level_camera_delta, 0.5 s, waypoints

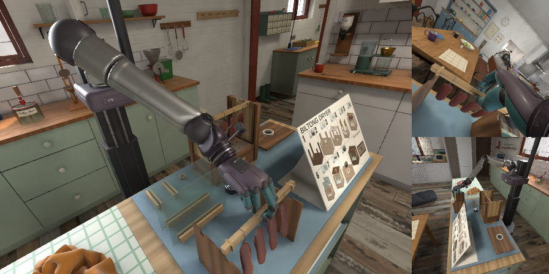R 100 378 300, 24 93 -28, 60 -37 -71, 7, tips 15 36 124, 23 58 125, 7 58 125, -10 42 56, -22 42 51. Base. Camera 597, -4 51 86, 100 8 0

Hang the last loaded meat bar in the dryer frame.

R499475501500500500493t503527488i498488495m498487493r500500500l501499501 B500500500
